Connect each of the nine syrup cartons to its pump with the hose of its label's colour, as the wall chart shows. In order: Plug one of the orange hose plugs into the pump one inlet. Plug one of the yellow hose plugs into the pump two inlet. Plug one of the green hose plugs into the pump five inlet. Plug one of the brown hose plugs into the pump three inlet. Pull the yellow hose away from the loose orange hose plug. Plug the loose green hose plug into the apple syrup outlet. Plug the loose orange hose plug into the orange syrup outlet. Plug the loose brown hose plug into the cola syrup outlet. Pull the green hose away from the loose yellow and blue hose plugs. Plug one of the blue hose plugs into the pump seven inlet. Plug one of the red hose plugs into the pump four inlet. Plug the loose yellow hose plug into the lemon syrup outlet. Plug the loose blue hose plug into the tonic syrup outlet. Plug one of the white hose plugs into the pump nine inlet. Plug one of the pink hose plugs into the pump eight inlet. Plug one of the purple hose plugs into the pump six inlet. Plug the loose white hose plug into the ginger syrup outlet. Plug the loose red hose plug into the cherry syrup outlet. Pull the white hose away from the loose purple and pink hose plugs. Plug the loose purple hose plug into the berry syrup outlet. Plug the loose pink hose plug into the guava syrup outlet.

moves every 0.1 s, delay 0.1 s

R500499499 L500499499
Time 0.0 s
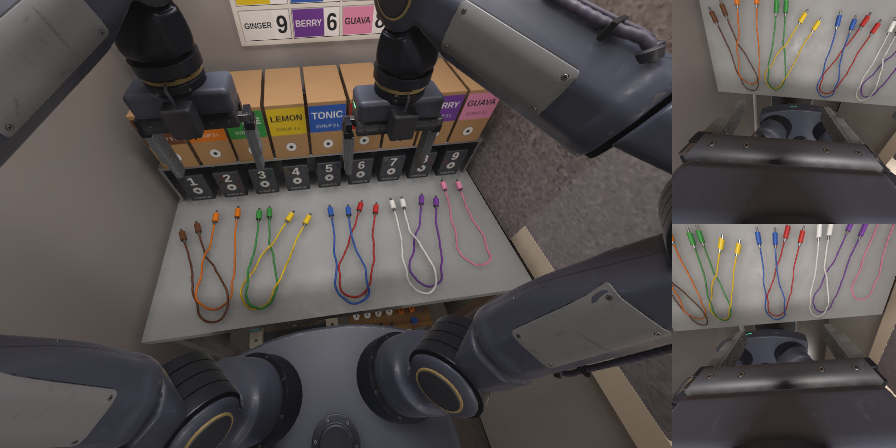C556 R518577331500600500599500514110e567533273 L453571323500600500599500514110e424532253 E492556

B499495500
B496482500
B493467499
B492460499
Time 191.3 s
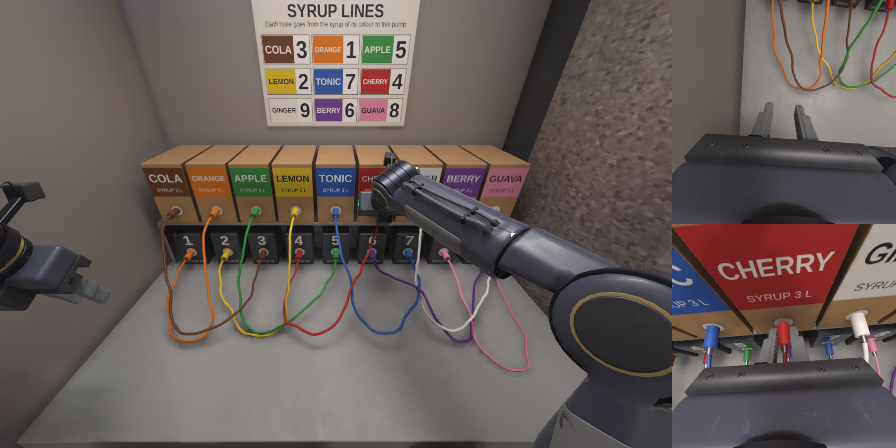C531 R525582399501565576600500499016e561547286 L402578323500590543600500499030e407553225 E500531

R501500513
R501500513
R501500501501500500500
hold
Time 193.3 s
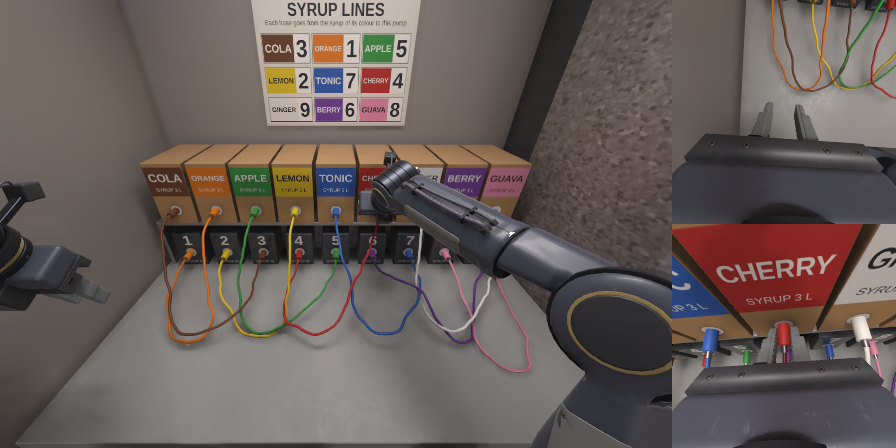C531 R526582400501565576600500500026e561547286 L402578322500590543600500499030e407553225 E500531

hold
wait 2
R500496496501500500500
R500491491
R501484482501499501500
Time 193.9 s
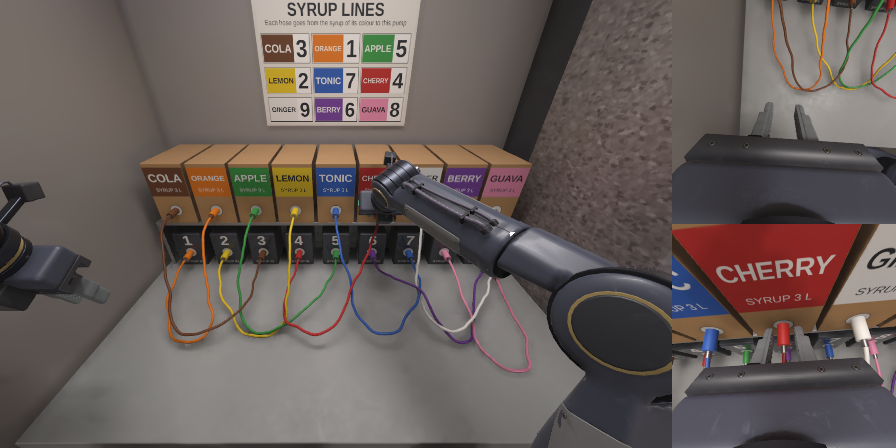C531 R526582399501565576600500499029e561547285 L402578322500590543600500499030e407553224 E500531

R502480475
R507479471499501500500
R513484471497503500500
R526495475495506500500
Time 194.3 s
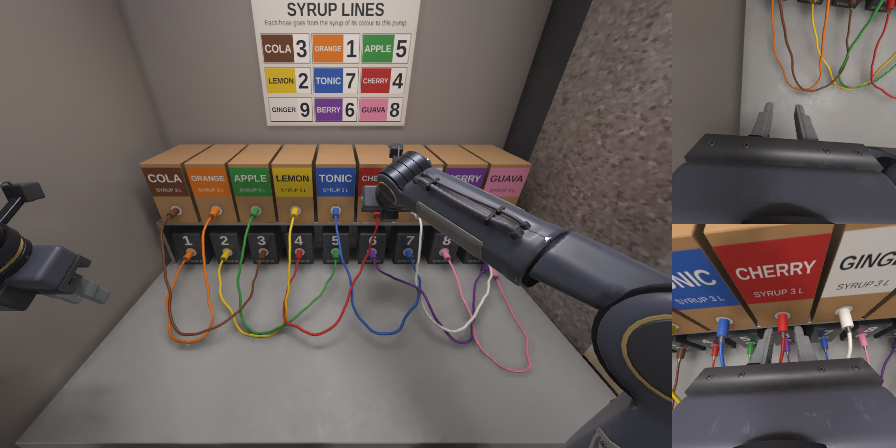C531 R526575390500565576600500500029e564544277 L402578322500590543600500499030e407553225 E500531

R538505479492509501497
R546512482491511501500
R549516483490511501500
R551519484490512502500
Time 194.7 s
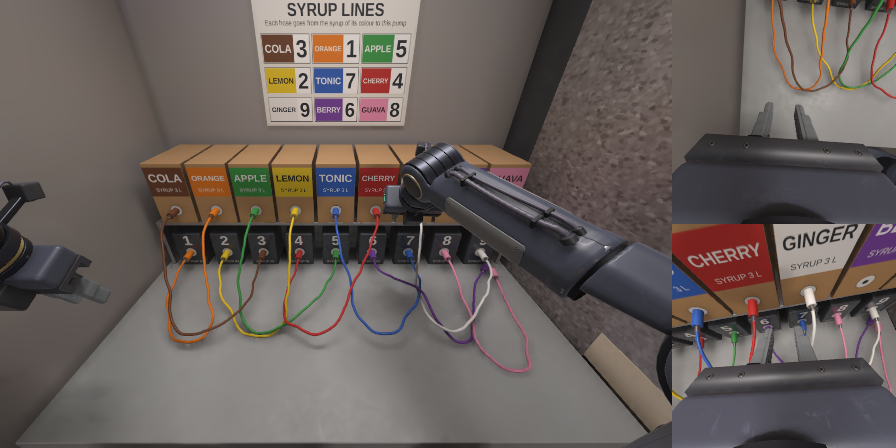C531 R540576381508572569599501488027e569543270 L402578323500590543600500499030e407553225 E500531

R549521486490512503500
R546525491490511503500
R543529497490511503500
R541533501490512503500
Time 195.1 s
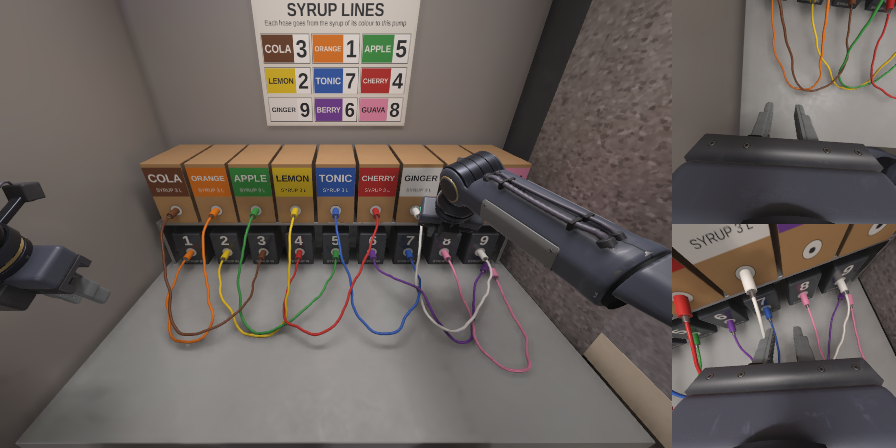C531 R561585376515581556596501472026e572543268 L402578323500590543600500499030e407553225 E500531

R539535504490512503500
R539536505491512504500
R539536505491512505500
R536534504492511505500
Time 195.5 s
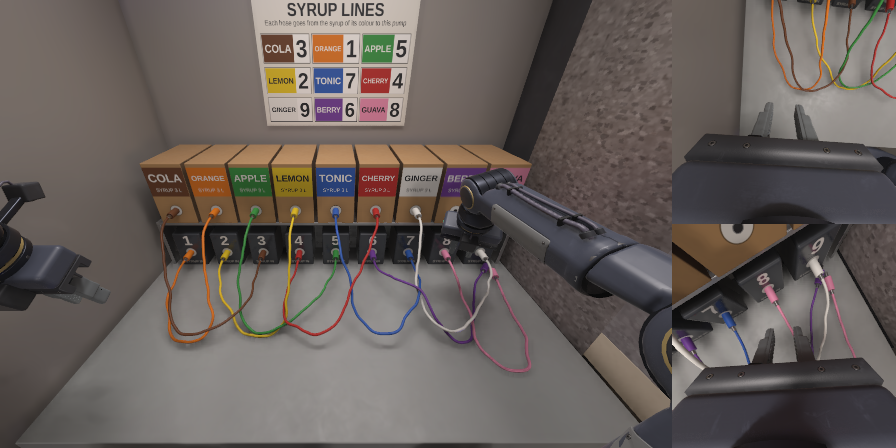C531 R578600377519589540589501455026e573546276 L402578322500590543600500499030e407553225 E500531

R533532504493510504500
R524522503495507503500
R516513501497504502500
R508506499498502501500
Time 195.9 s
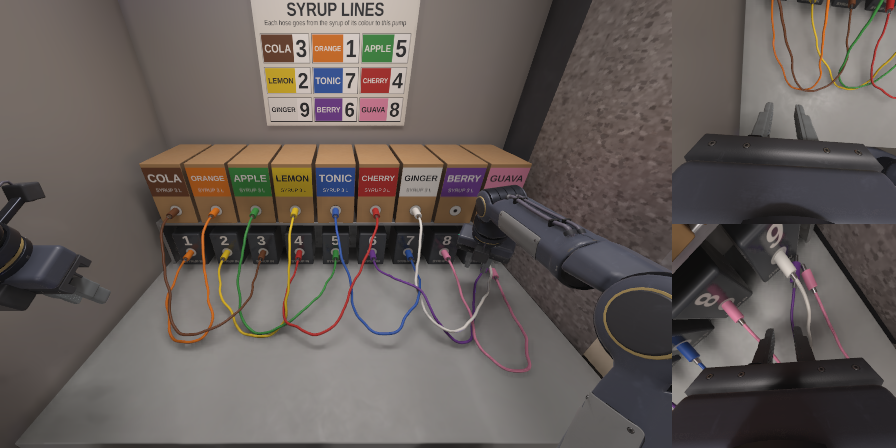C531 R590612379519594529583501444026e575550285 L402578322500590543600500499030e407553224 E500531

hold
hold
hold
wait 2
R499499500
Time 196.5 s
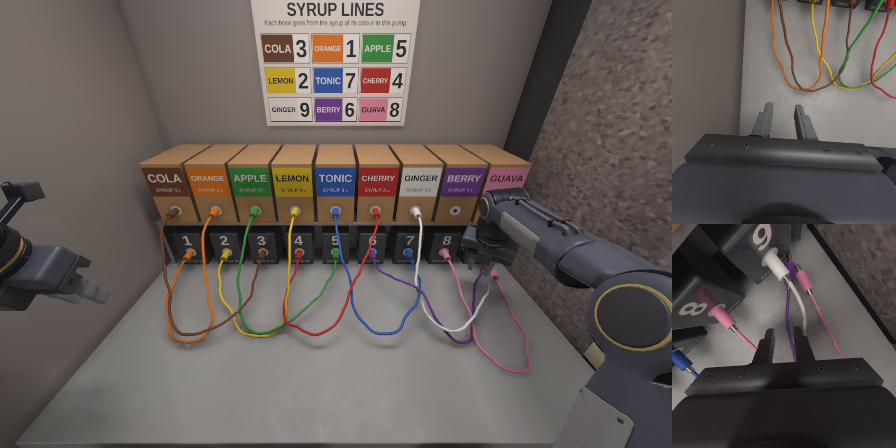C531 R593615379518595526581501441026e575551287 L402578322500590543600500499030e407553224 E500531

hold
hold
hold
R502506499500500500495
R504513499
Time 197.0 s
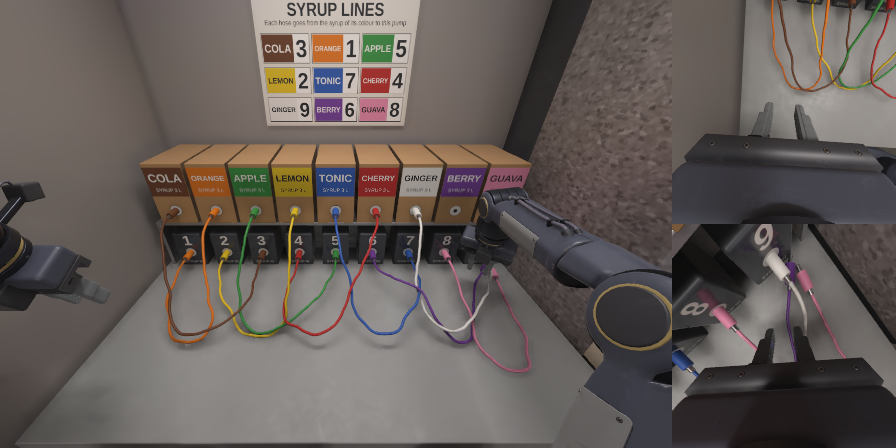C531 R593615380518595526581501441026e575551287 L402578322500590543600500499030e407553224 E500531

R507520499500499500500
R507523500
R505522501
R503518501
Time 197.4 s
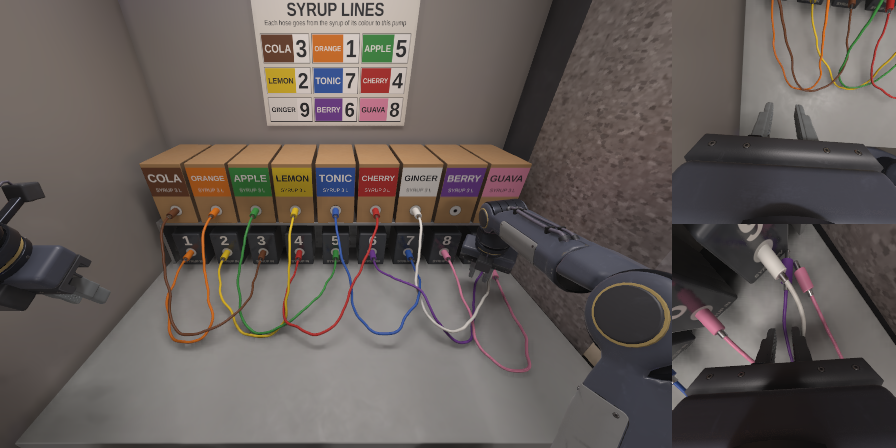C531 R595622380518595526582501442021e576552288 L402578322500590543600500499030e407553225 E500531

R502512500500500500500
R501508500
hold
R500500499
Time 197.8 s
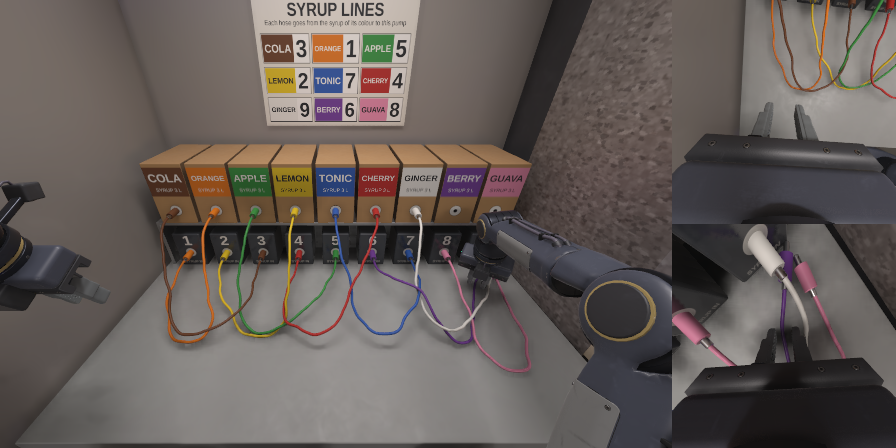C531 R596628380518595526582501442021e577553290 L402578322500590543600500499030e407553224 E500531

R500499499500500500479
hold
hold
hold
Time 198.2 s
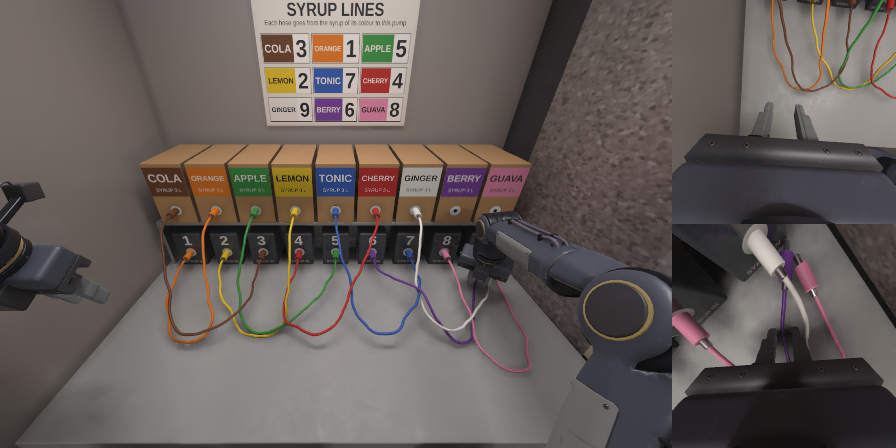C531 R596629380518595526582500442013e577553290 L402578322500590543600500499030e407553224 E500531

hold
hold
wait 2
R498499497
R495498494500499500500
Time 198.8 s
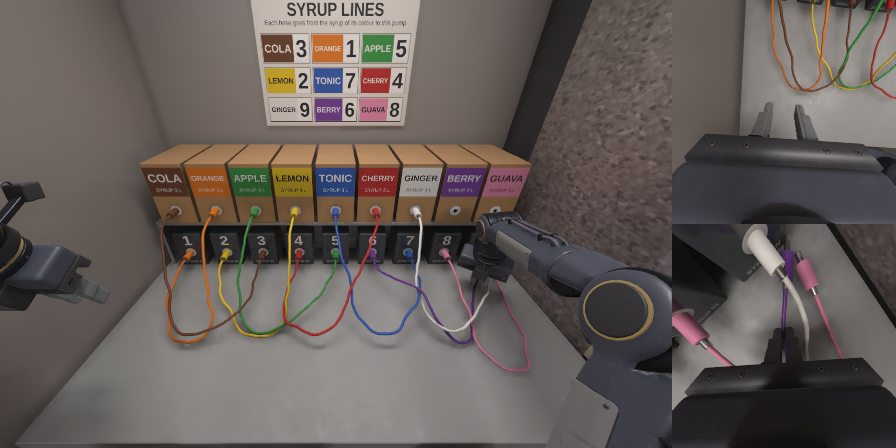C531 R596629381518595526582500442005e577553290 L402578322500590543600500499030e407553224 E500531

R490497490500498500500
R487498486500498500500
R484498481500497500500
R483498478500496500500
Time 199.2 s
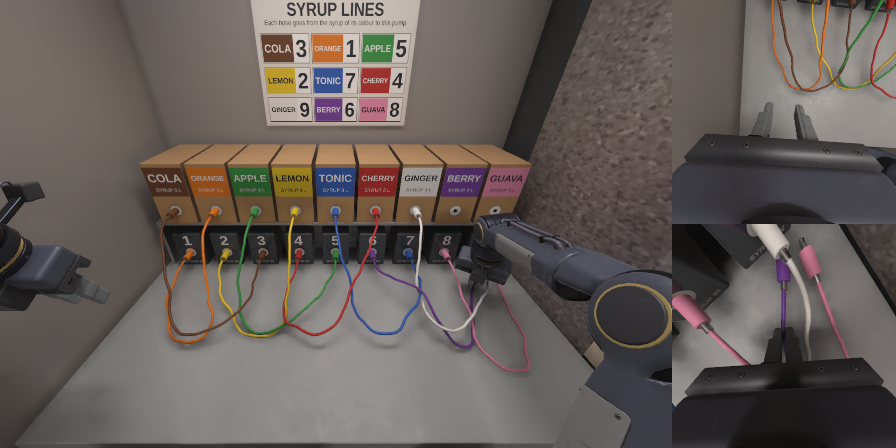C531 R592628377517595526583500444005e576551286 L402578322500590543600500499030e407553224 E500531

R486499479500496500500
R489500480499497500500
R493500485499498501500
R496500490
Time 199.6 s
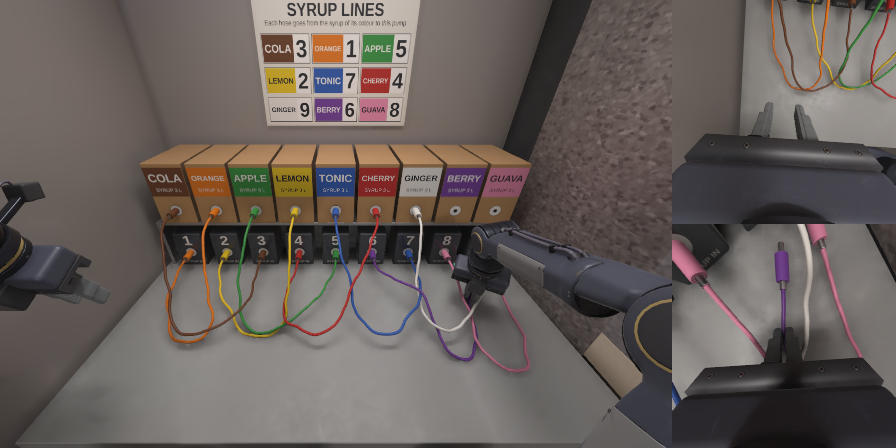C531 R587628370516595527585500448005e576548279 L402578322500590543600500499030e407553225 E500531

R498500495500499500500
hold
R500499499
hold
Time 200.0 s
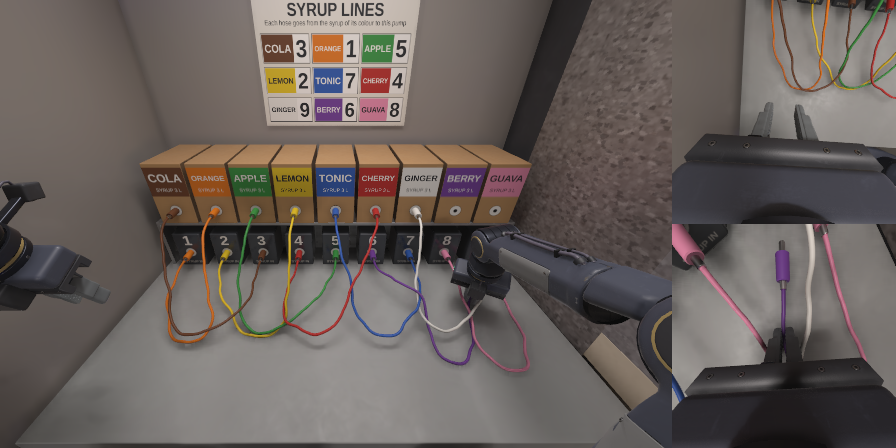C531 R585628366515595527587500450005e576547276 L402578323500590543600500499030e407553225 E500531

hold
hold
R500499499500500500517
hold
hold
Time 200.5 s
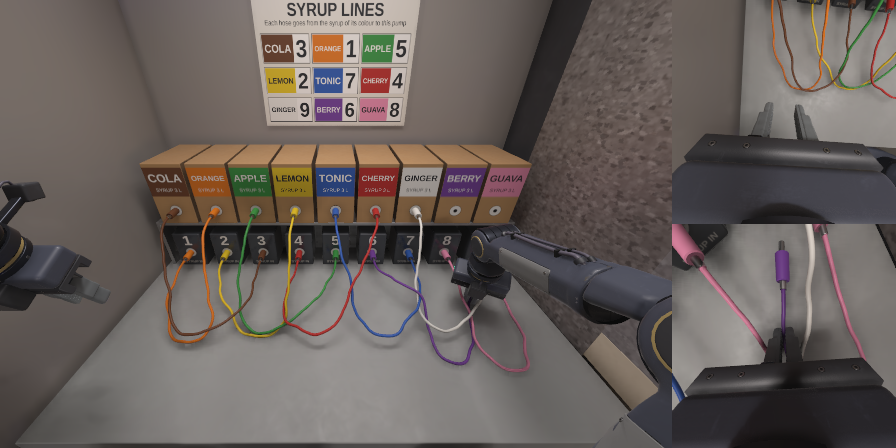C531 R585628366516595527586500450005e576547276 L402578322500590543600500499030e407553225 E500531

hold
hold
hold
R500495498
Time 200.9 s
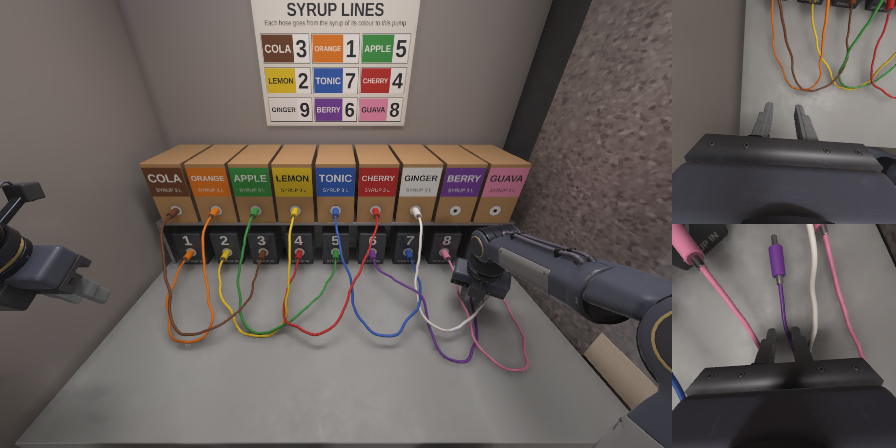C531 R585628366516595527587500450022e576547276 L402578322500590543600500499030e407553225 E500531

R499488496
R499479496502501499500
R500473497504502498500
R503471502508503495507
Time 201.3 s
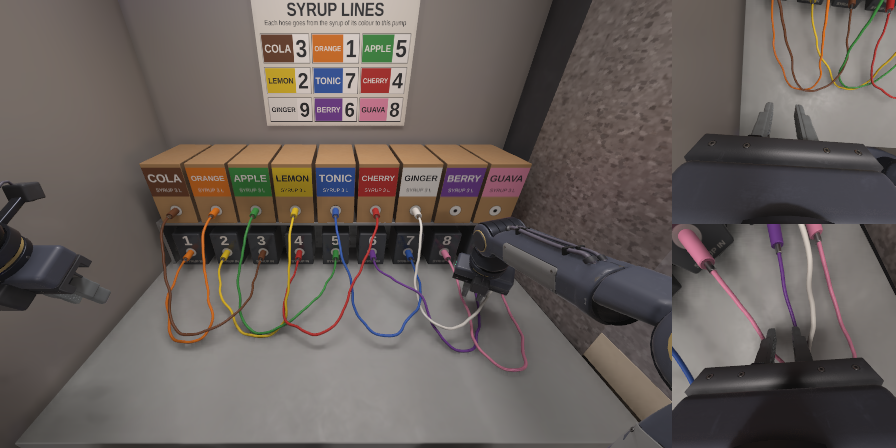C531 R585622365517594528586500449022e576546274 L402578322500590543600500499030e407553225 E500531

R507473508512504493500
R510479513514505491508
R513485516515506490500
R513490516513506491500
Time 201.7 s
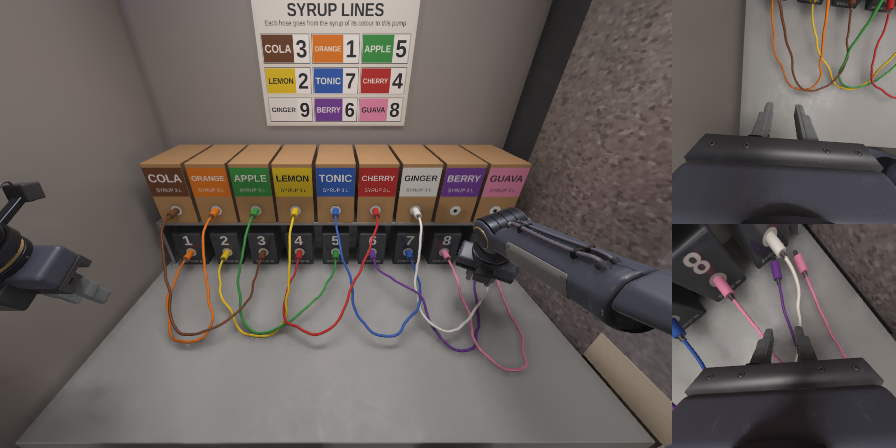C531 R587613369527588540583500445030e575544269 L402578323500590543600500499030e407553225 E500531

R510494512510504493500
R506497507507502495500
hold
hold
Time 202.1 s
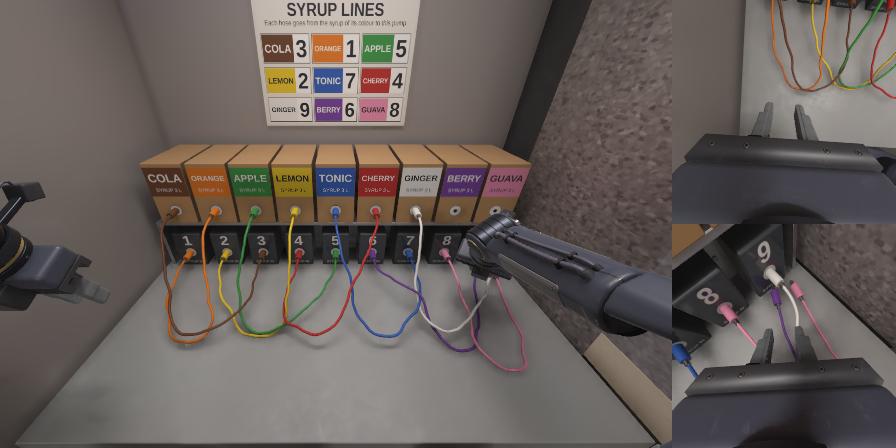C531 R591610374539577551580500440030e574544269 L402578323500590543600500499030e407553225 E500531

hold
R503503506501501499500
R507508513502501499500
R511515522503501498500
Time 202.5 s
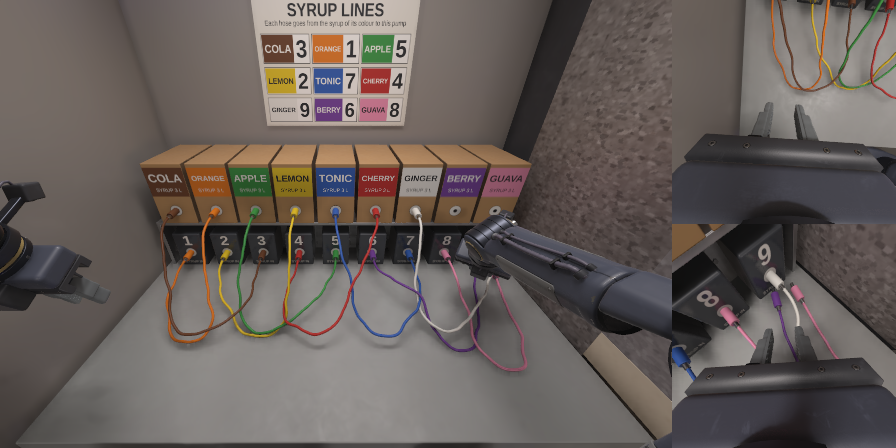C531 R592610375540576552579500439030e573544270 L402578323500590543600500499030e407553225 E500531

R514519528504501497500
R513520529504500497500
R512519524503500497500
R511515517
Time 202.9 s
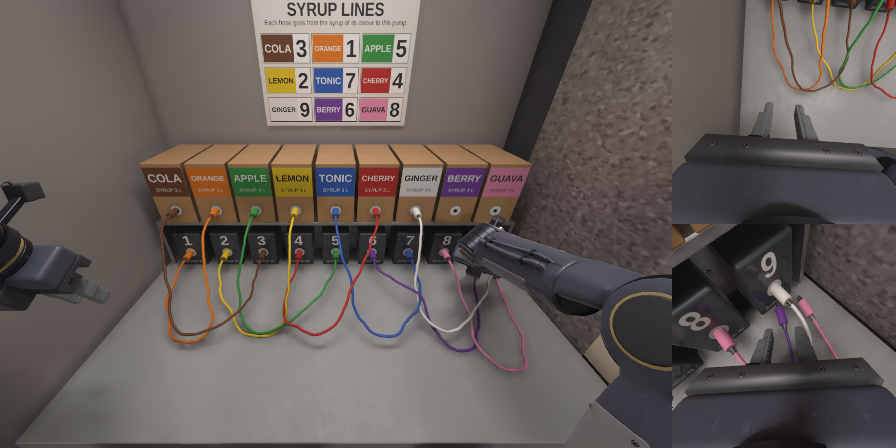C531 R597618386543572554579500438030e572547281 L402578322500590543600500499030e407553224 E500531

R509512512
R509512509
R507511509501500500500
R506509507
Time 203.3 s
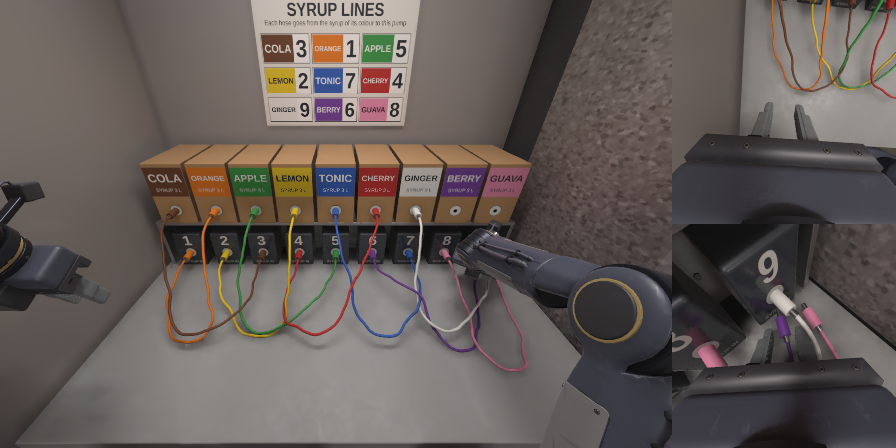C531 R601625393544571555579500438030e571551288 L402578322500590543600500499030e407553224 E500531

R505506504
R503503501
hold
R500500500
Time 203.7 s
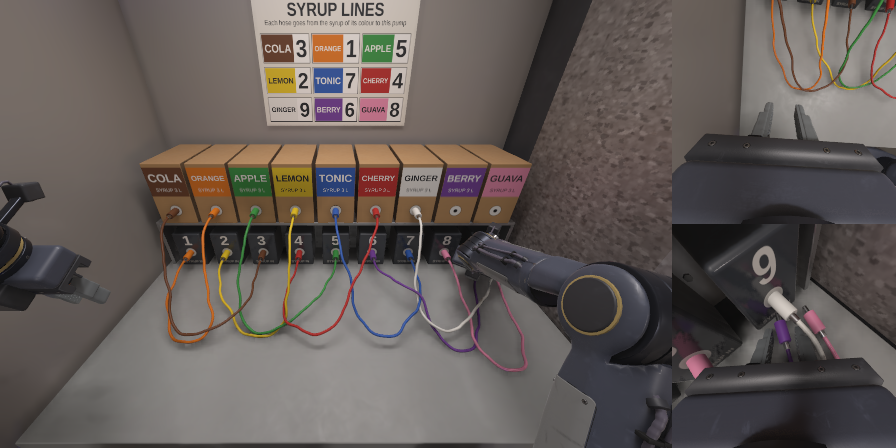C531 R603627395544571556578500438030e572552291 L402578322500590543600500499030e407553224 E500531

hold
R500499499500500500470
R500499499
hold
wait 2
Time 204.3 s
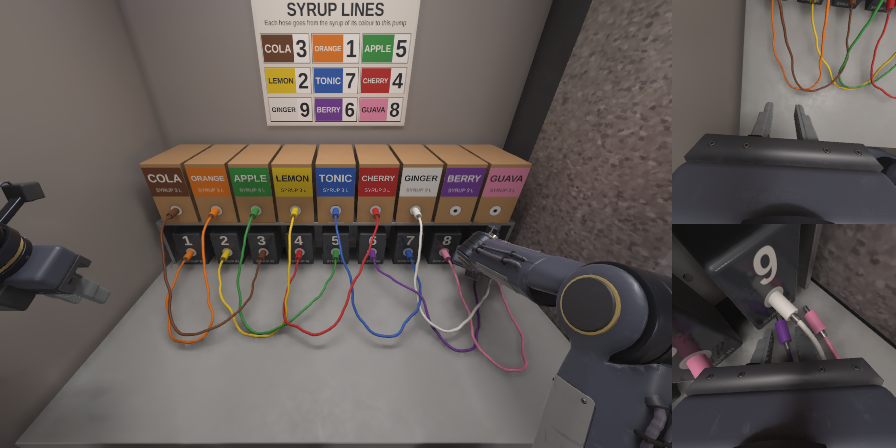C531 R603627395544571555578500438030e571552292 L402578322500590543600500499030e407553224 E500531

hold
hold
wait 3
R498497496
R495494492
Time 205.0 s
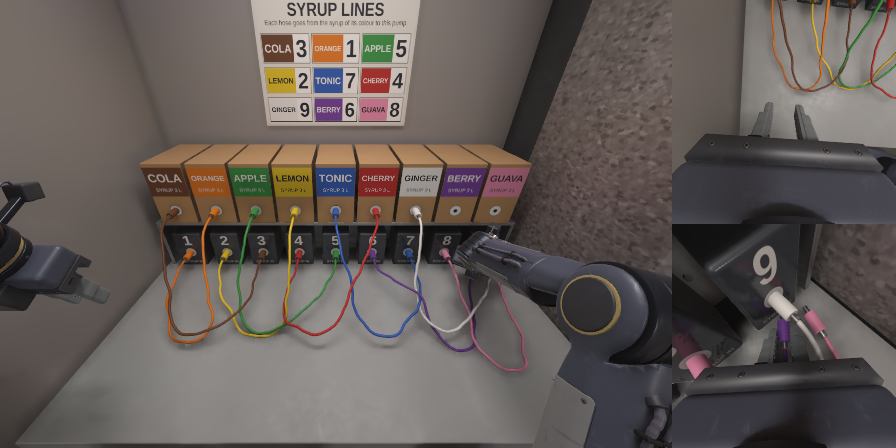C531 R603627395544571555578500438016e571552291 L402578322500590543600500499030e407553224 E500531

R490486486
R486480481
R483474480500498500500
R482469482500495500500
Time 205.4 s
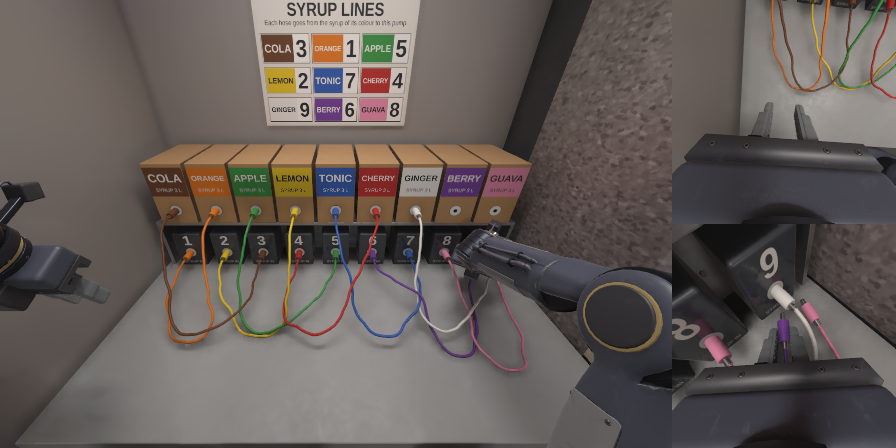C531 R599622390544570556579500438016e571549286 L402578322500590543600500499030e407553224 E500531

R483467489500490501500
R484466496500485501500
R485466501500482500500
R485466503500481500500
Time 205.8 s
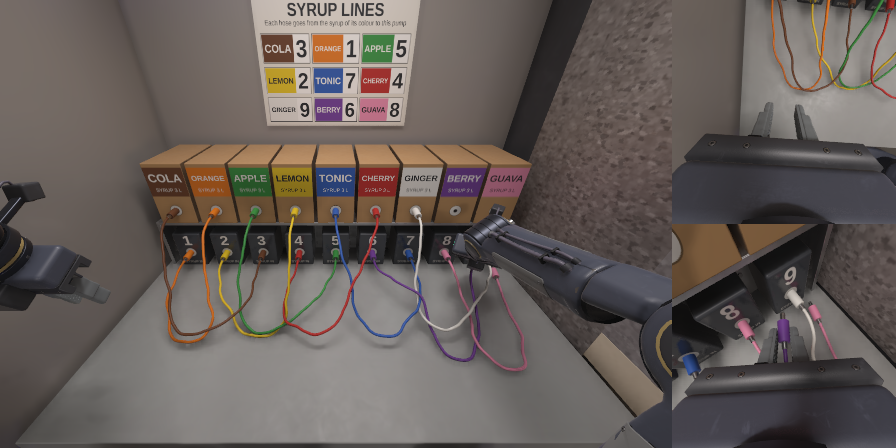C531 R591607385533571562588500453016e573545274 L402578323500590543600500499030e407553225 E500531

R485466503500481500500
R485465502500480500500
R485467502500480500500
R486468503501481500500
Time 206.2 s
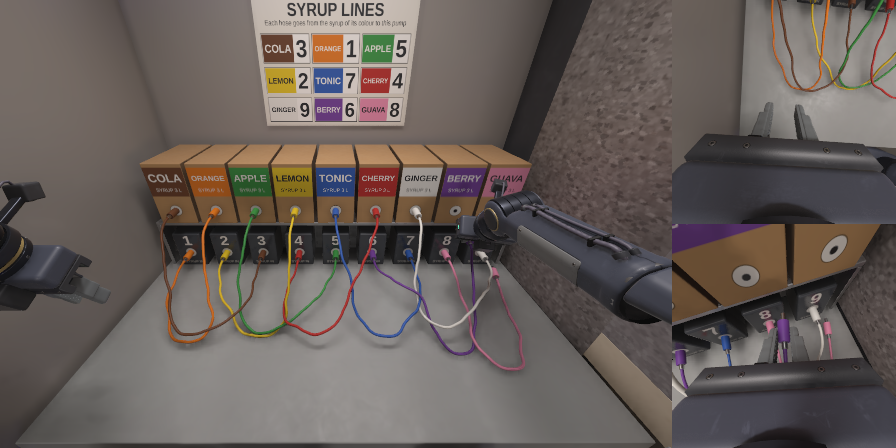C531 R584593387515571569598500479016e576545269 L402578323500590543600500499030e407553225 E500531

R488472507501485500500
R491478510500489500500
R495487510500494500500
R499493508
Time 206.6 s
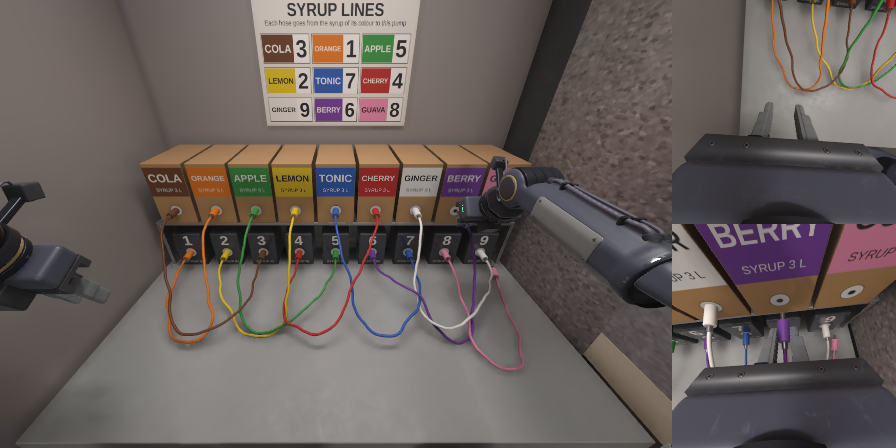C531 R580584390502570571600500497016e578546270 L402578323500590543600500499030e407553225 E500531

R500497504
R500499501500500500500
hold
hold
R500499500
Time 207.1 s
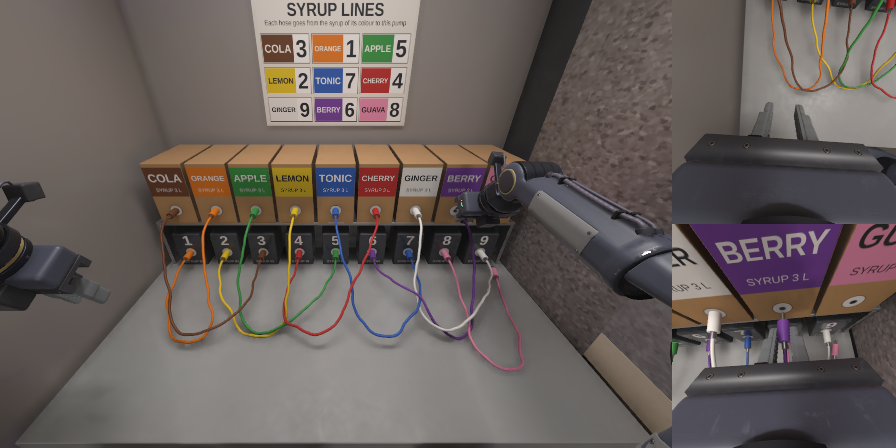C531 R579582392500570571600500499016e578546272 L402578322500590543600500499030e407553225 E500531

R500500502
R500500504
R501499505
R501499505500499499500
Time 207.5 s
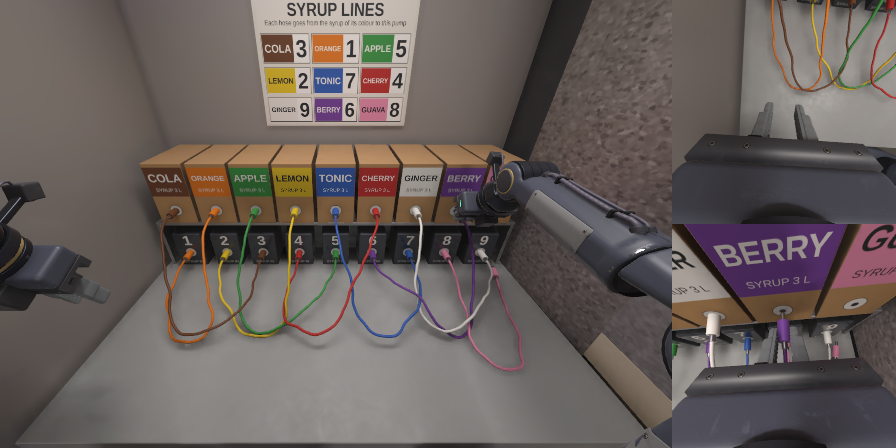C531 R579582394500570571600500499016e578547274 L402578322500590543600500499030e407553225 E500531

R500500505
R500499505500500500500
R500500507
R500500507
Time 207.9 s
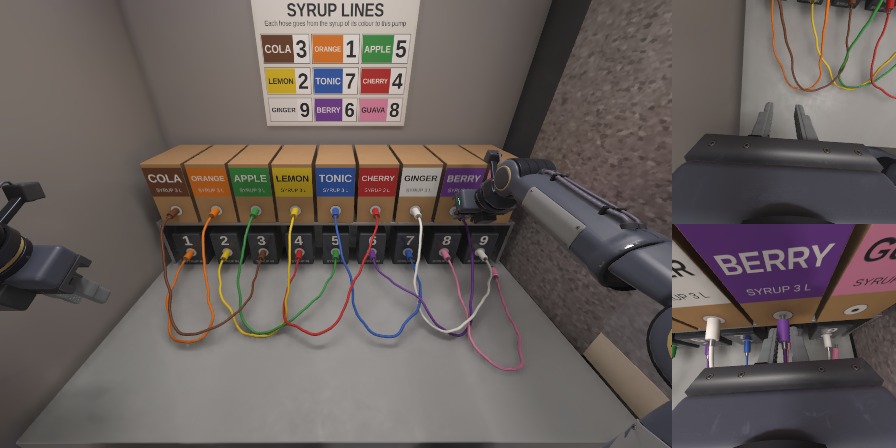C531 R579582396500571571600500500016e578547276 L402578323500590543600500499030e407553225 E500531

R500500507
R500500508
R500500510
R500500512
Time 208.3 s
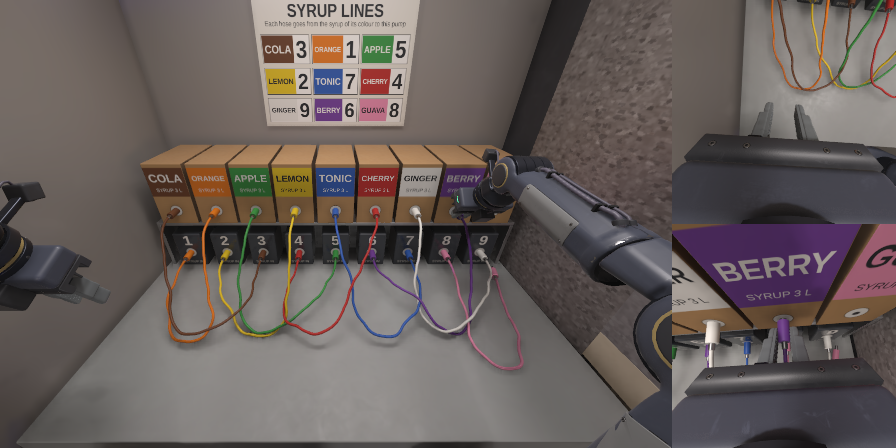C531 R579582398500572570600500500016e577548279 L402578323500590543600500499030e407553225 E500531

R500501512
R500500512
R500500514
R500500514
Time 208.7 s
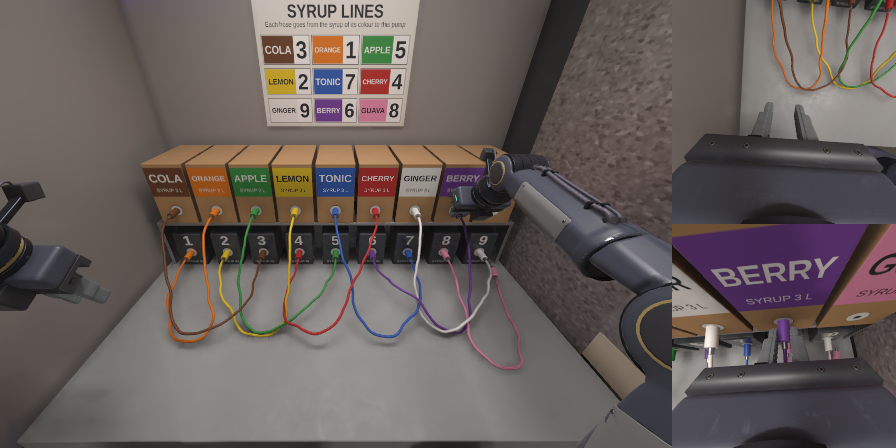C531 R579582399500572569600500500017e577549282 L402578323500590543600500499030e407553226 E500531

R500500502502500500500
hold
hold
hold
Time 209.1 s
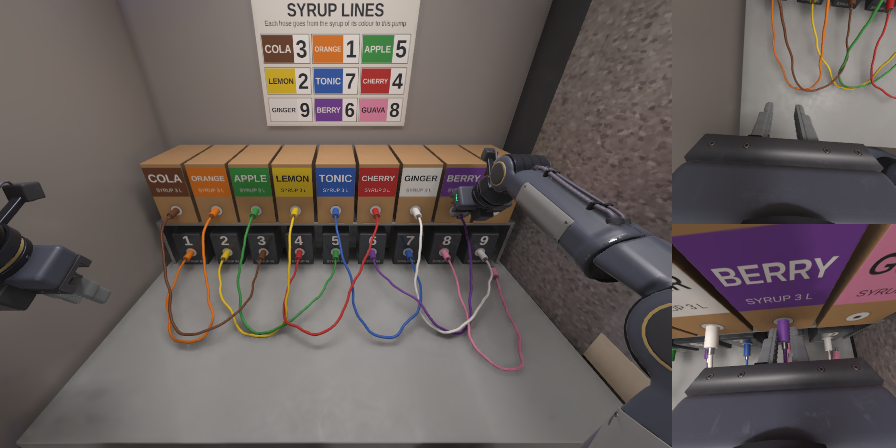C531 R579582399500572569600500500016e577549280 L402578323500590543600500499030e407553225 E500531

hold
hold
R500500500500500500500
hold
hold
hold
R500499499
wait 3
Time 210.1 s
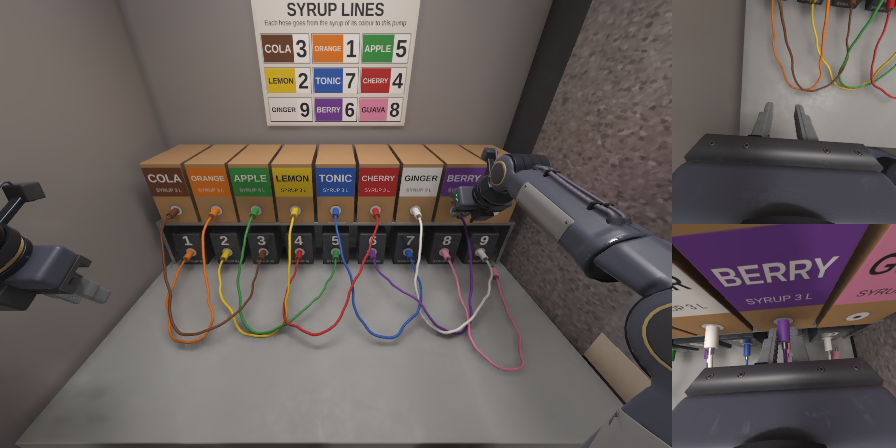C531 R579582398500572569600500500016e577549280 L402578322500590543600500499030e407553225 E500531

R500499499500500500513
hold
hold
hold
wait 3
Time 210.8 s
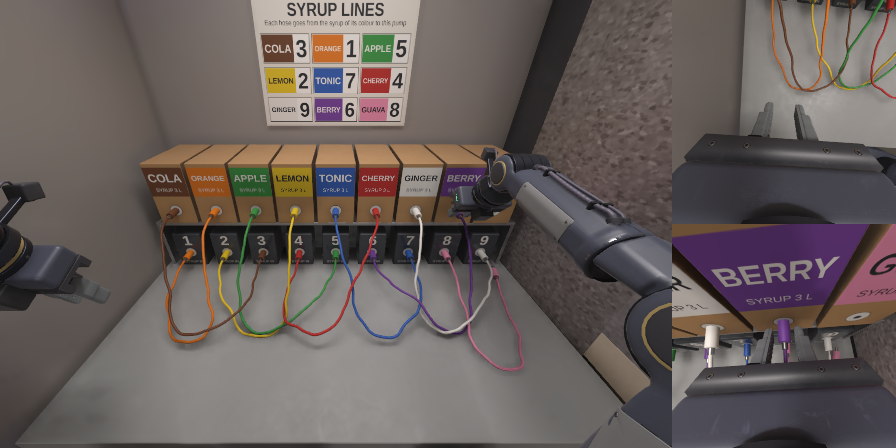C531 R579582398500572569600500500029e577549280 L402578322500590543600500499030e407553225 E500531

hold
R501495496502500500500
R501490492503500500500
R500482483
R500477475
